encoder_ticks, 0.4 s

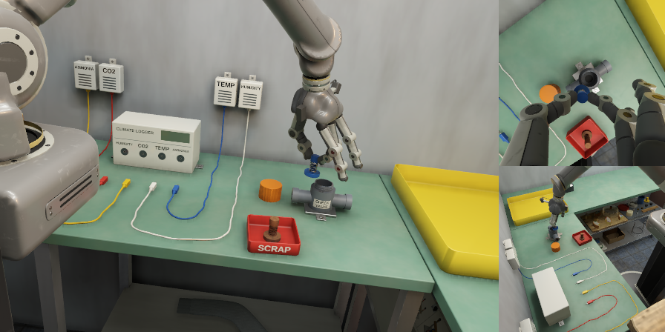R joints 19 46 -27 91 25 41 48, 599 -407 154, 22 -14 -96, -53 -85 0, 15, tips 0 -19 175, 30 97 176, 0 19 178, -30 95 176. Torso joints 885. Base. Camera -341 -361 507, 91 11 -40, 16 -98 10
2259,2573,1742,3087,2338,2509,2598,15,0,-19,175,30,97,176,0,19,178,-30,95,176,885,0,0,2048

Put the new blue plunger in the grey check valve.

2274,2624,1728,3027,2367,2503,2651,1,0,-11,172,30,97,176,0,5,173,-30,95,176,885,0,0,2048
